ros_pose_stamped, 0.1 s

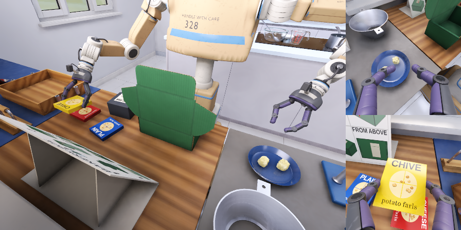R 550 -415 914, 71 7 -70, 9 -100 0, 95, tips 0 -57 146, 0 55 148. L 344 389 942, 59 -41 -70, -57 -82 0, 36, tips 0 27 146, 0 -25 146. Base. Camera 912 230 1319, -72 -33 -61, -43 90 2
right_pose: {position: {x: 0.5497, y: -0.4152, z: 0.9137}, orientation: {x: -0.920, y: -0.044, z: -0.388, w: 0.018}}
right_gripper: {position: 0.0955}
right_thumb: {thumb_x: 0.0000, thumb_y: -0.0569, thumb_z: 0.1464}
right_index: {index_x: 0.0000, index_y: 0.0552, index_z: 0.1476}
left_pose: {position: {x: 0.3436, y: 0.3889, z: 0.9420}, orientation: {x: 0.879, y: -0.277, z: 0.371, w: 0.117}}
left_gripper: {position: 0.0357}
left_thumb: {thumb_x: 0.0000, thumb_y: 0.0270, thumb_z: 0.1460}
left_index: {index_x: 0.0000, index_y: -0.0254, index_z: 0.1461}
base: {forward: 0.0000, left: 0.0000, turn_left: 0.000}

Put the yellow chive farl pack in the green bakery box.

right_pose: {position: {x: 0.5483, y: -0.4014, z: 0.9162}, orientation: {x: -0.916, y: -0.028, z: -0.399, w: 0.011}}
right_gripper: {position: 0.0806}
right_thumb: {thumb_x: 0.0000, thumb_y: -0.0375, thumb_z: 0.1466}
right_index: {index_x: 0.0000, index_y: 0.0240, index_z: 0.1455}
left_pose: {position: {x: 0.3438, y: 0.3883, z: 0.9421}, orientation: {x: 0.879, y: -0.277, z: 0.371, w: 0.117}}
left_gripper: {position: 0.0358}
left_thumb: {thumb_x: 0.0000, thumb_y: 0.0265, thumb_z: 0.1455}
left_index: {index_x: 0.0000, index_y: -0.0257, index_z: 0.1462}
